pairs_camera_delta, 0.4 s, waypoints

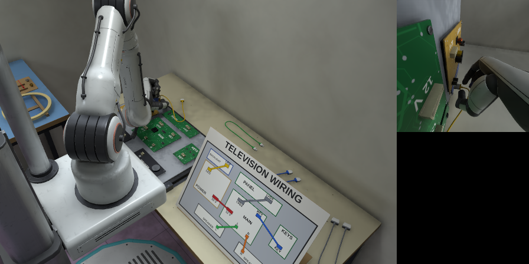R -155 -147 1512, 61 -7 79, -64 -63 44, 8, tips 24 46 155, 25 88 156, 9 62 102, -14 58 87, -31 55 82. Base. Camera 967, 0 -74 -67

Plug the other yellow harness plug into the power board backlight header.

position x=-7 y=-6 z=-14 rotation rx=+0.1 ry=+0.1 rz=-0.1 grip=+4 thumb thumb_x=+1 thumb_y=-3 thumb_z=+0 index index_x=+0 index_y=+3 index_z=+0 middle middle_x=+0 middle_y=+0 middle_z=+3 ring ring_x=+0 ring_y=+0 ring_z=+5 little little_x=+1 little_y=+0 little_z=+3 | base forward=+0 left=+0 turn_left=+0.0
